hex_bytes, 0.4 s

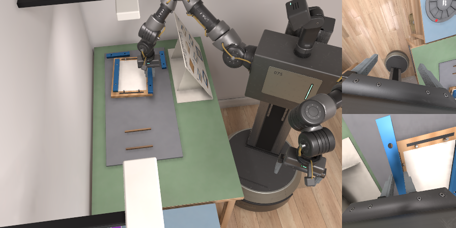R -138 1295 1227, 1 100 0, -100 1 -5, 25. L 385 1005 491, 0 100 0, -92 0 39, 110. Base. Camera 2166, -2 80 60, 100 2 0

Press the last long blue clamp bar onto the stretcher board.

58D8A08EA80C7F5819FF5800800800800800800000800800800
